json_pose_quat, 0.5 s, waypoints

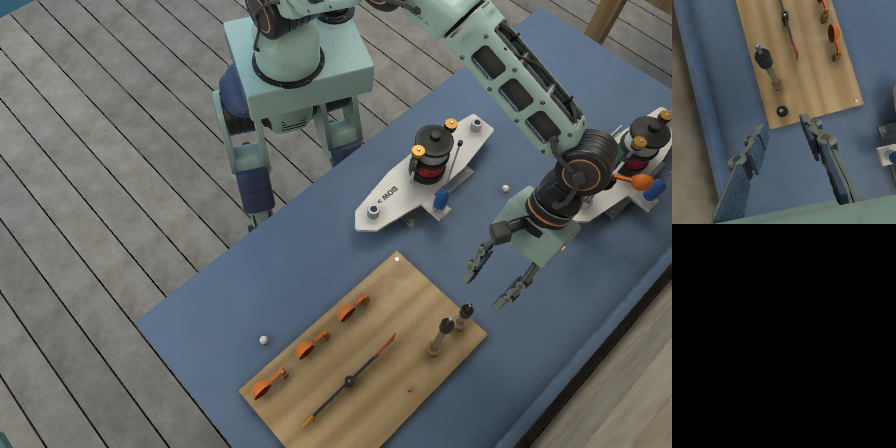R 609 176 158, 13 -30 -95, -91 -41 0, 50. Base. Camera 852 -168 1004, -45 15 -88, 31 95 0
{"arm": {"position": [0.609, 0.176, 0.158], "rotation": [0.090, 0.827, -0.537, 0.139], "gripper": 0.050}, "base": [0.000, 0.000, 0.000]}

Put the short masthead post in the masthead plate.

{"arm": {"position": [0.613, 0.170, 0.144], "rotation": [0.090, 0.829, -0.532, 0.146]}}
